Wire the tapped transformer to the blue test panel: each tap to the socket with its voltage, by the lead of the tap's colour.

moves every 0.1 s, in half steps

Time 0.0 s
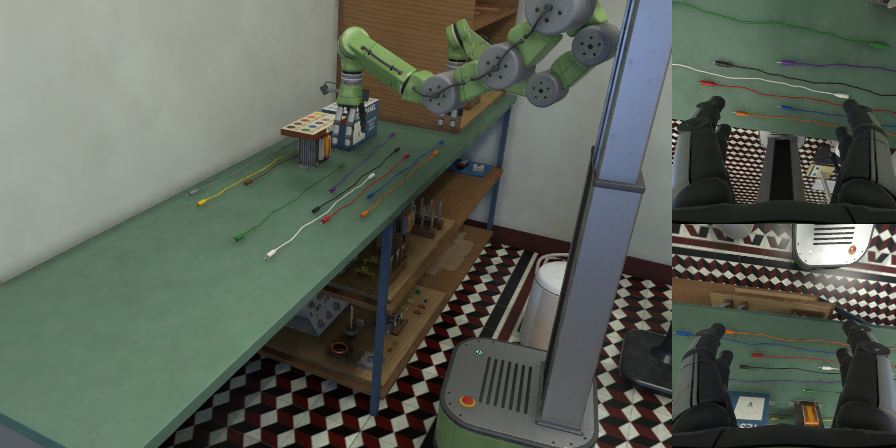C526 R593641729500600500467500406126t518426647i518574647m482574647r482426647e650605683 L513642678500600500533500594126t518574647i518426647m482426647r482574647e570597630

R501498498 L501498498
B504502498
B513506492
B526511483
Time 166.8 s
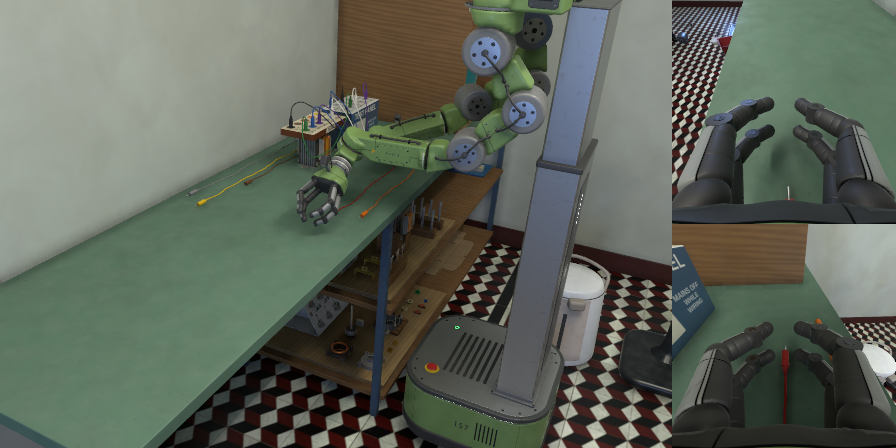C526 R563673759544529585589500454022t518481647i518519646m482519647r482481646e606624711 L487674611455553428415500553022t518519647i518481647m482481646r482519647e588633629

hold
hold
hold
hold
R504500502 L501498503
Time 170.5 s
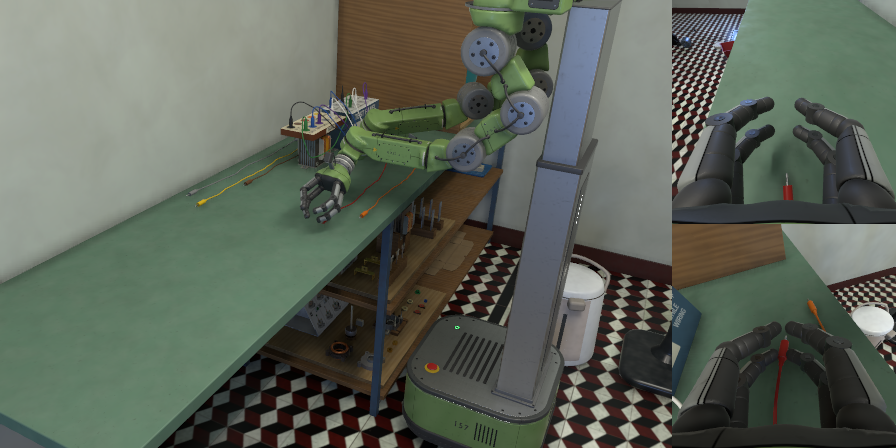C526 R564673758549549572576516437003t518490647i518509647m482509647r482486648e608623714 L490673616454548425415500552022t518519647i518481647m482481646r482519647e587633629

R501480492490520526500r500512496e508474506 L531494564485494509500e489502510
R501480492490520526500r500513496e503482503 L531500559485494509500e482500521
R501480492490520526500m500492496r500513495e513484506 L528506556485494509500e487500514
R500480489490518528500r500514495e507494503 L526510555485494509500e475502531
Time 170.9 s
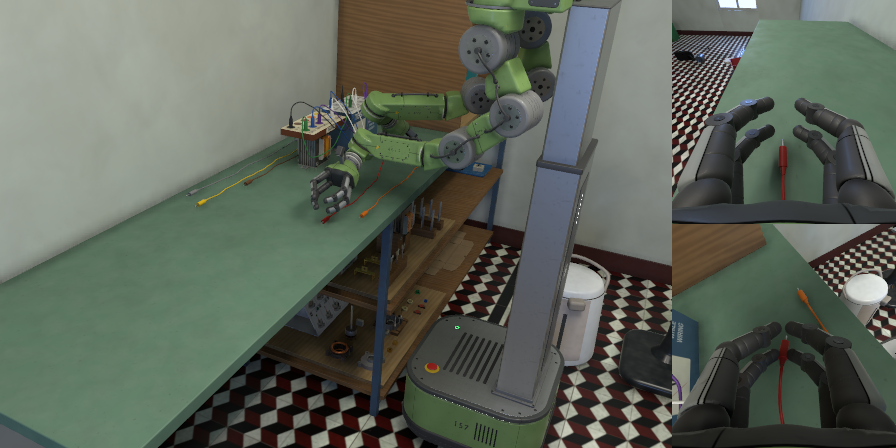C526 R563669756548563562563525426003t518490647i518509647m482510647r482487648e610619715 L496672628454536419413500549022t518519647i518481647m482481646r482519647e584633633

R502482490490518526500e515490505 L526510551486494507500e482502521
R502488495494512515500m500490496r500514494 L517506531
R501494498498504505500 L508502512497498501500
Rm500489496 L502500501
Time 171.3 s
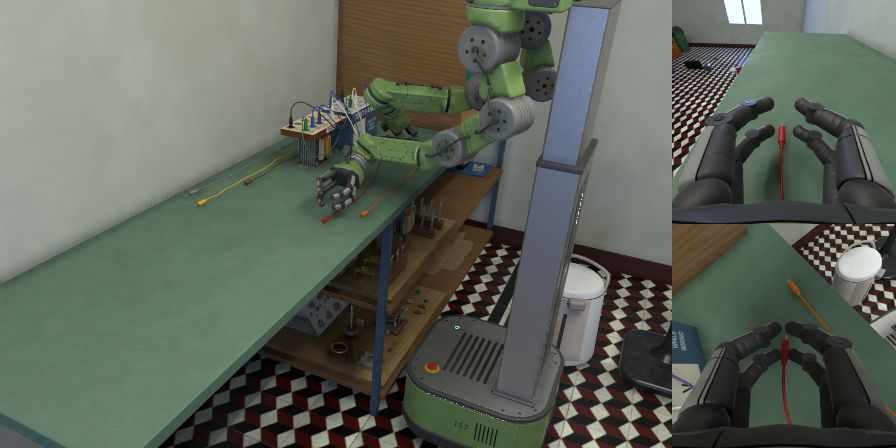C526 R563667755544571554553528420003t518490647i518509647m482512647r482489647e612618716 L499673636455529415411500547022t518519647i518481647m482481646r482519647e581634637

Rm500488496r500514494
hold
Rm500487495
hold
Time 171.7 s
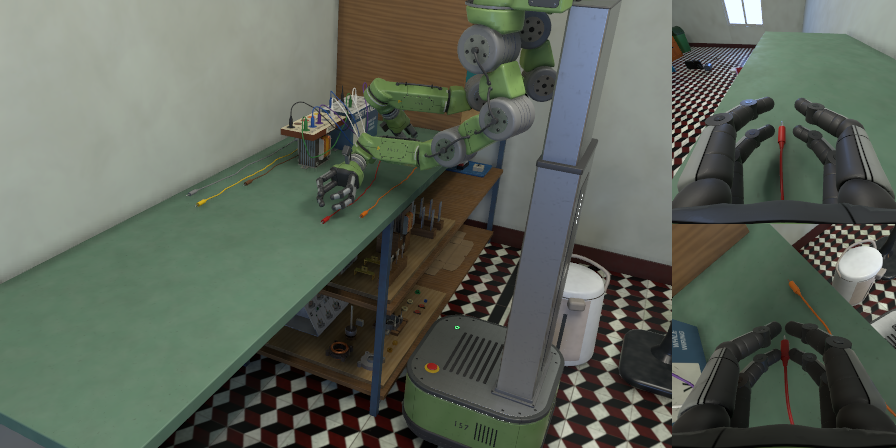C526 R563667755544571555553528420003t518490647i518509647m482512648r482489647e612618716 L499673635456529415411500546022t518519647i518481647m482481646r482519647e581634638

Rm500486494r500514494 L501502498
Rm500485494 L500520491
L497540481500498500500
Rm500484494 L498544484
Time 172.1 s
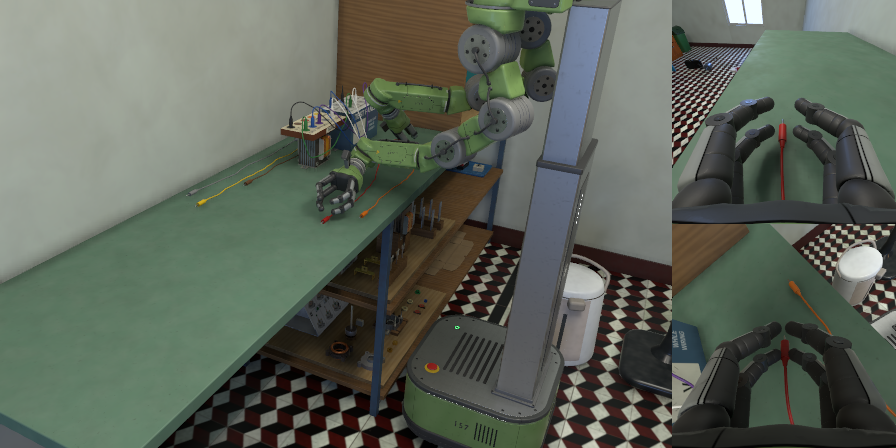C526 R563667755544571555553528420003t518490647i518509647m482512647r482489647e612618716 L499678634456529415411500546022t518519647i518481647m482481646r482519647e580635638

Rm500484493r500515493 L500534491
L501518498
Rm500483493
L503504499
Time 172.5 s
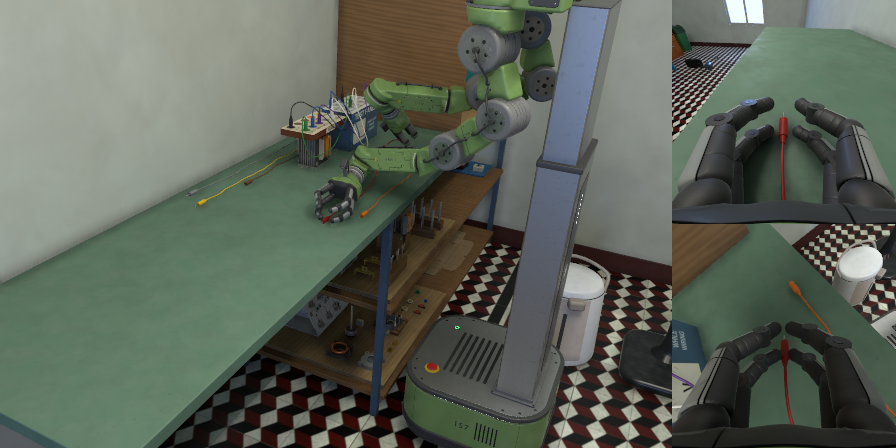C526 R563667755544571555553528420003t518490647i518509647m482512647r482489647e612618716 L498682633456529415411500546022t518519647i518481647m482481646r482519646e579636638

Rm500483492 Lt500498500i500503499m500502500r500499500
Lt500495500i500506500m500505500r500496500
Rm500482492r500516493
Rm500482492 Lt500495500i500505500r500495500
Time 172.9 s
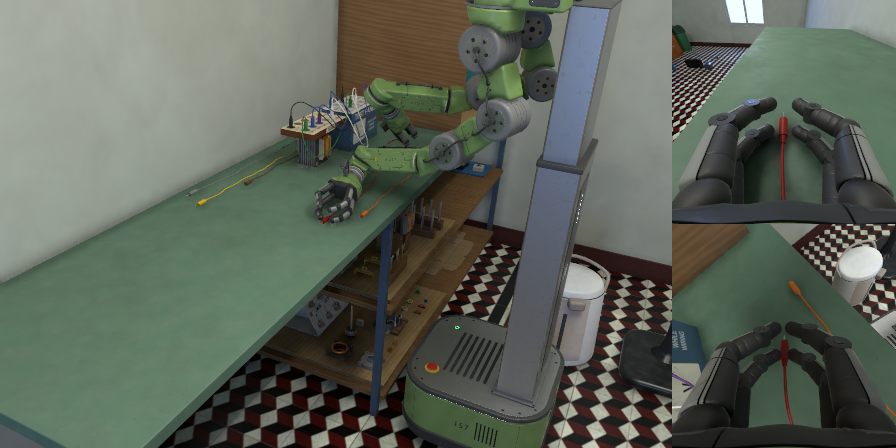C526 R563667755544571555553528420003t518490647i518509647m482511647r482489647e612618716 L498682633456529415411500546014t518515647i518485647m482481647r482517647e579636638

Lt500495500i500505500m500506500r500495500
Lt500495500i500506500m500507499r500495500
Rm500481491r500517492 Lt500495500i500505500r500495500
L502504496t500495500i500506500m500508499r500495500
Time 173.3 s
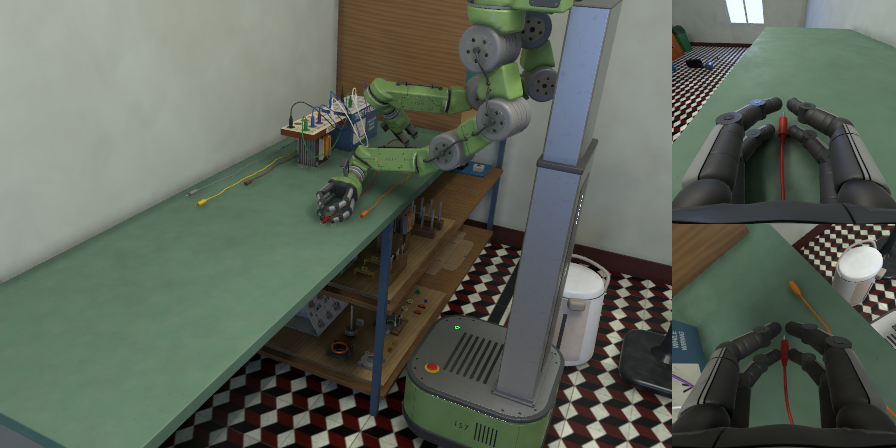C526 R563667755544571555553528420003t518490647i518509647m482511647r482489647e612618716 L498682633456529415411500546002t518509647i518491647m482482648r482512647e579636638

Lt500495500i500505500r500495500
Rm500480491 Lt500496500m500508499r500494500
Lt500503500i500497500m500508499r500499500
Rr500518492 Li500497499m500509498r500500499
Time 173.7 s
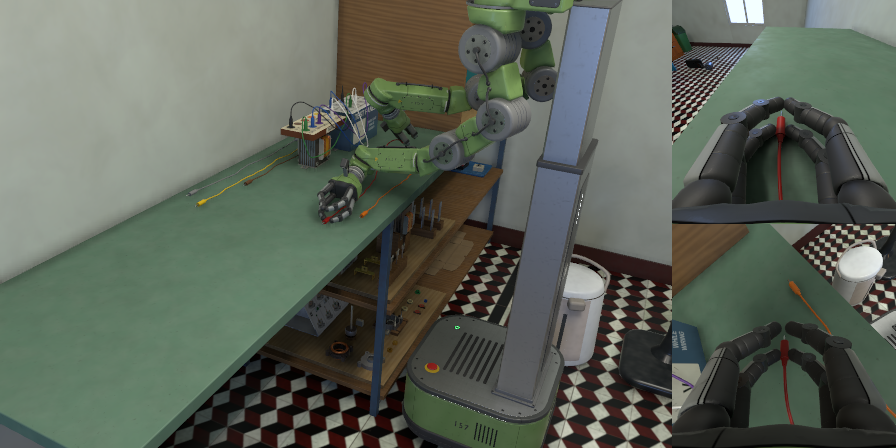C526 R563667755544571555553528420003t518490647i518509647m482511647r482489647e612618716 L499682633456529415411500546000t518506647i518493648m482483648r482509647e579636638

Rm500480490 Lm500510497
Rm500479490r500518491 Lm500511497
L501502498m500512496
Rr500519491 L500490500504498502500m500513496
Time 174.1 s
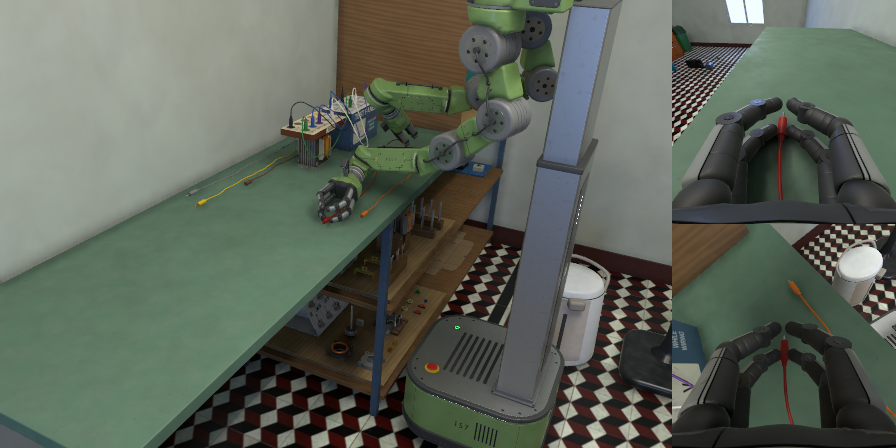C526 R563667755544571555553528420003t518490647i518509647m482511647r482489647e612618716 L499682633457529415411501546003t518510647i518490647m482486648r482511647e580636638

R500498500 L500472504507498503500m500512496
R496482509500500509500 L503458512514496508500m500511496
R489464519500500520500m500478489 L508456521520494513500r500494498
R486454527499500526500 L508458526527490518500m500509496
